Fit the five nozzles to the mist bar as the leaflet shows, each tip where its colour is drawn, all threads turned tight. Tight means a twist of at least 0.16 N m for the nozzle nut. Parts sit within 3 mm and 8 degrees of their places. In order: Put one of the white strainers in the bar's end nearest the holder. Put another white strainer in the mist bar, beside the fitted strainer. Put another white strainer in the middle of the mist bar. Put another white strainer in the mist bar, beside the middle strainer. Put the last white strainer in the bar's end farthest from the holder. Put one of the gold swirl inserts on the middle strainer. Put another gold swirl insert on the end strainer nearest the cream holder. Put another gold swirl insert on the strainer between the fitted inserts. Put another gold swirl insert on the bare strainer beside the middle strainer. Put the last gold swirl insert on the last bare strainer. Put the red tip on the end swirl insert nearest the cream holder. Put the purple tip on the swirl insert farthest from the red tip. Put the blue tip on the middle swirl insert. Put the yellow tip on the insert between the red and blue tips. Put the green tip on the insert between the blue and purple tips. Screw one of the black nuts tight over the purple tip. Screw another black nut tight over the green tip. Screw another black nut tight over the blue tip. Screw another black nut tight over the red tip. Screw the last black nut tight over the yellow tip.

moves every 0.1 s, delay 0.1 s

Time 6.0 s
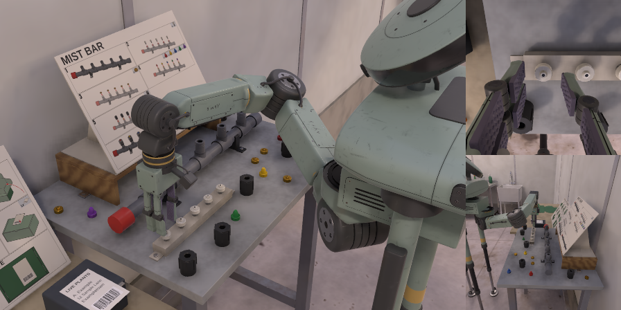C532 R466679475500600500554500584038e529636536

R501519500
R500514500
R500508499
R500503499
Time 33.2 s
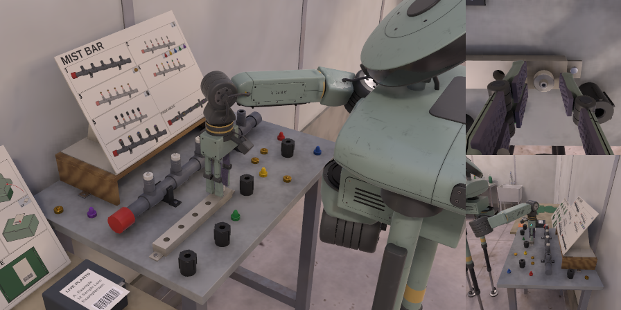C532 R494686518500600499554500584031e581637540

hold
hold
hold
hold
R500492500500500500490e500492497
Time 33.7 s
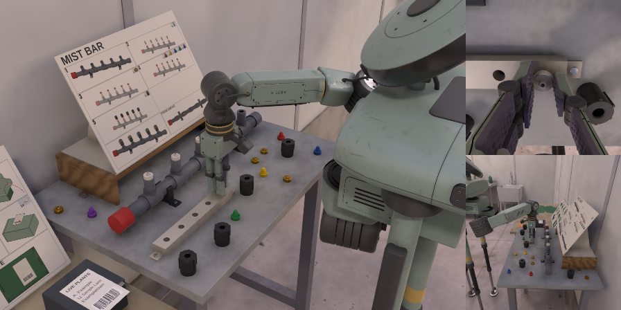C532 R494686518500600499554500584020e581637540

R500479501
R501465505500502500500
R502456512500505500500
R504458523500506500500
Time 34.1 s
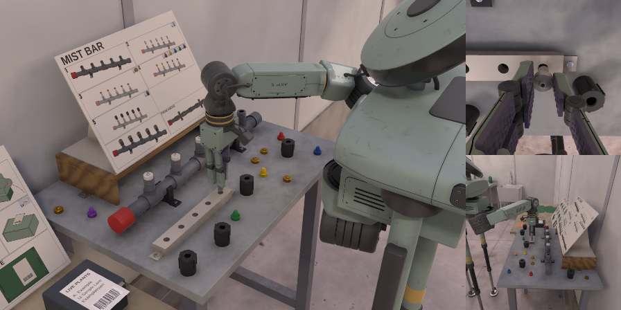C532 R494678519500600500555501583020e581633538

R507466535500507499500
R509476545500507499500
R509486550501507500500e506498497
R510493552501507500500e505499498
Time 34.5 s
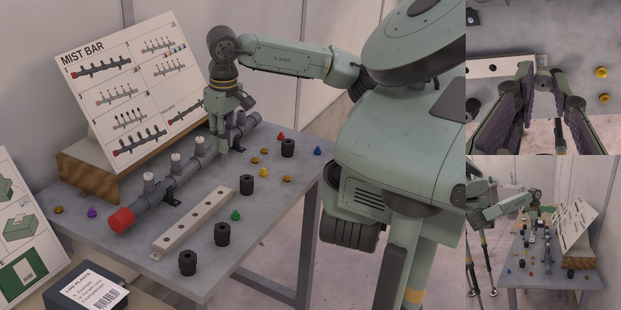C532 R497663532500600499563501578020e583629536

R510495553501507500500
R510496553501507500500
R510497553501507500500
R510496553501507499500
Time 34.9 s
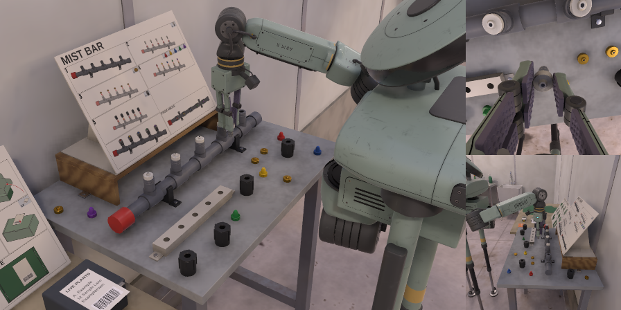C532 R501661554500600499570501571020e584630536

R510496553501506499500
R509496553502506500500
R509497553502507500500
R509501547501506500500
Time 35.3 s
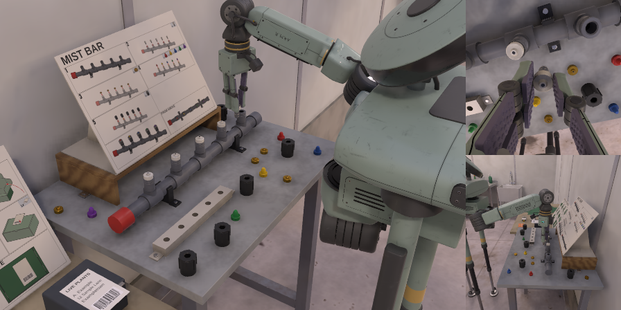C532 R504659576500600499577501564020e579631538

R507506538501505500500
R504507524502504499500
R502504512
R500501503501500500500
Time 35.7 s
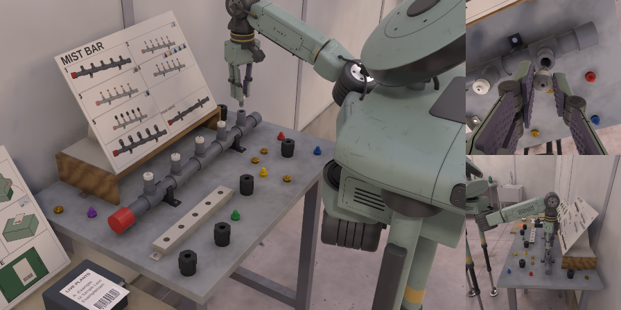C532 R507660592500600499581501558020e573632540

hold
hold
R499509499
R499517499
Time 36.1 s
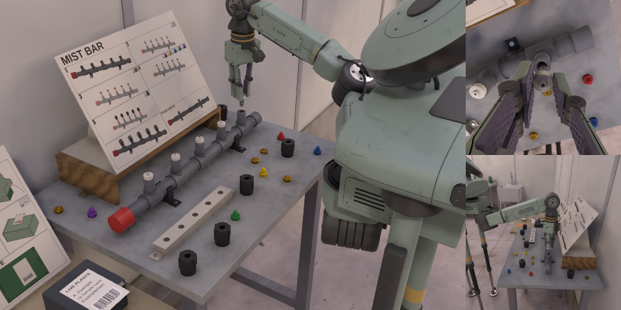C532 R508660592500600500581500558020e573632540

R500522499
R500520499
R500516500
R500511500
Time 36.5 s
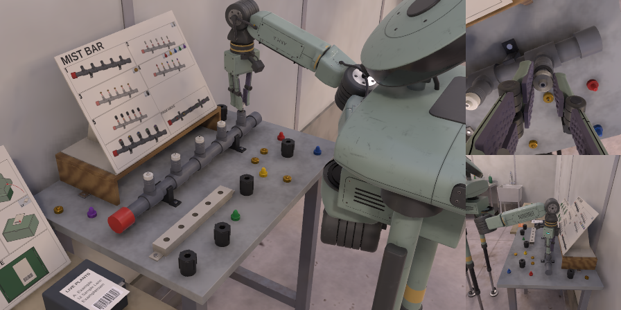C532 R507668592500600500581500558020e576635541

R500506500
hold
hold
R500502500500500500518
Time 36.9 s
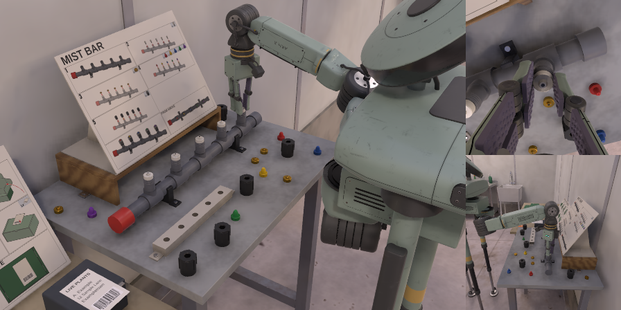C532 R507671592500600500582500558020e577637541

hold
hold
hold
hold
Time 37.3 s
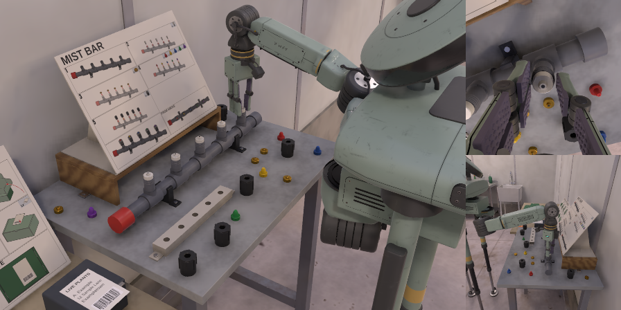C532 R507671592500600500582500558031e577637541

hold
R500493499
R501482498500498500500
R508482491500496500500
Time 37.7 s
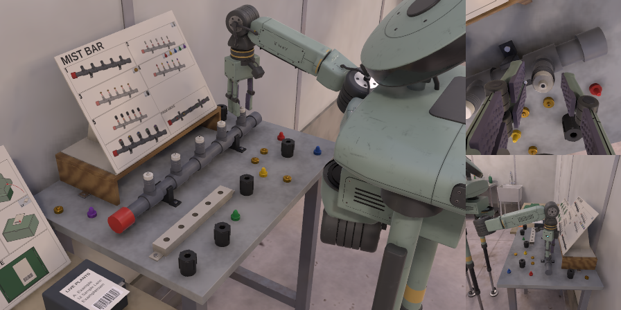C532 R507670592500600500582500558038e577637541

R518495480500495500500
R526512473500494500500e540503490
R527523470499493500500e543510489
R525530472499492500500
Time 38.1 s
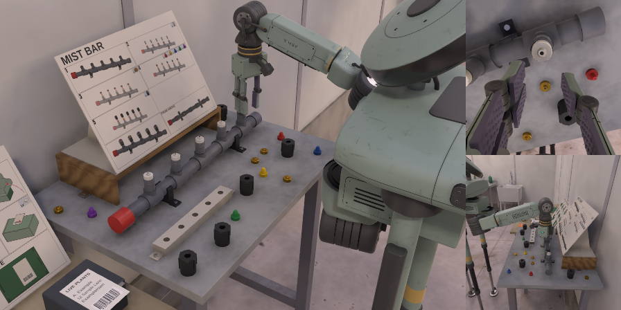C532 R514668585500600501577500563038e586635538

R521535477499492500500
R515535484499494500500
R509532490499495500500
R503521496
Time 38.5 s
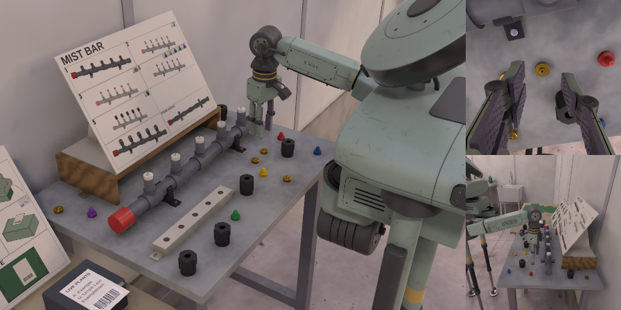C532 R523681575500600500570500571038e600643535

R501510498
R500502499500499500500
R500500500
hold
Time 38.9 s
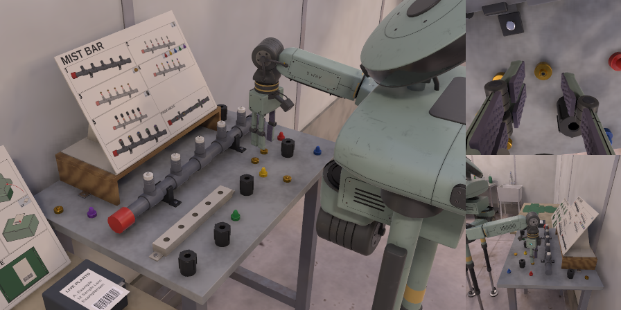C532 R523687574500600500568500573038e602646534

R500505500
R500513500
R500517500
R500516500
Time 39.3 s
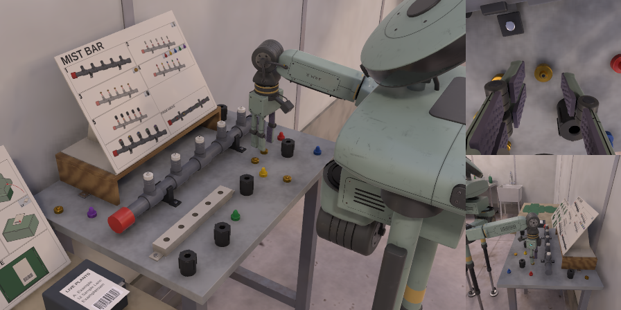C532 R523689574500600500568500573038e602647534

R500511499
hold
R500501500
hold
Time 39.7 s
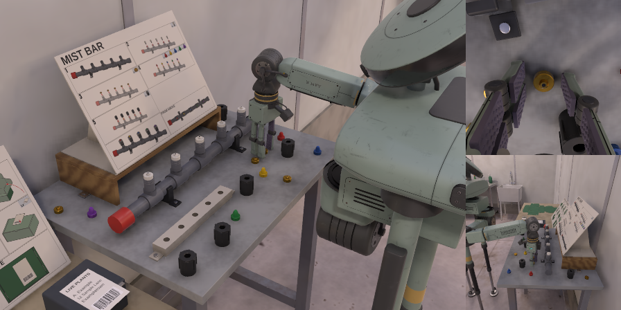C532 R523694574500600500568500573038e603650535

hold
R500500500500500500475
hold
hold
hold
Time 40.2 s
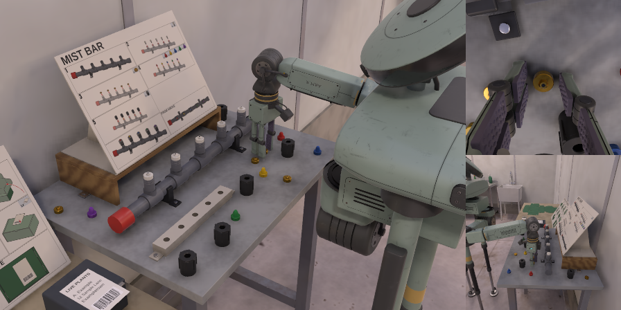C532 R523694574500600500568500573030e603650535

hold
hold
R499492499
R496477498500499500500
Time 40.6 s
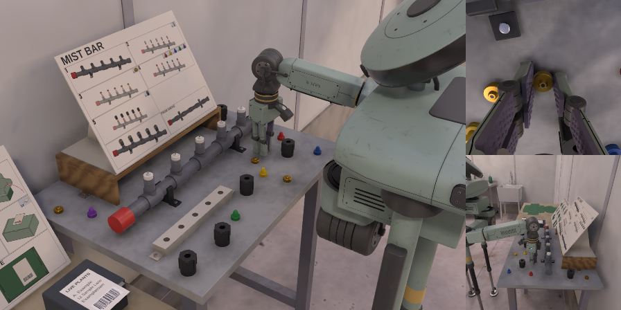C532 R523694574500600500568500573020e603650535

R486466493500497500490
R473464485500496499500
R461466479500496499500
R457468476500495500500
